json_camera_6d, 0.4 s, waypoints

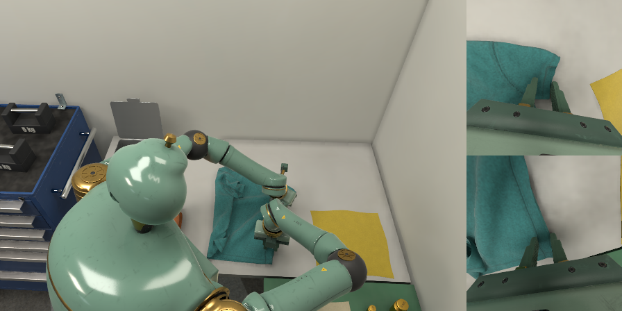R 127 307 1215, 2 65 76, 98 15 -15, 25. L 189 163 1353, 27 33 90, 82 41 -40, 27. Base. Camera 1131, -1 -68 -74
{"right": {"position": [0.127, 0.307, 1.215], "rotation": [0.217, -0.745, 0.631, 0.976, 0.154, -0.154], "gripper": 0.025}, "left": {"position": [0.189, 0.163, 1.353], "rotation": [0.506, -0.847, 0.162, 0.820, 0.413, -0.397], "gripper": 0.027}, "base": [0.000, 0.000, 0.000]}

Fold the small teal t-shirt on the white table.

{"right": {"position": [0.126, 0.312, 1.220], "rotation": [0.216, -0.745, 0.631, 0.976, 0.153, -0.153], "gripper": 0.025}, "left": {"position": [0.191, 0.165, 1.360], "rotation": [0.505, -0.848, 0.162, 0.820, 0.413, -0.398], "gripper": 0.027}, "base": [0.000, 0.000, 0.000]}
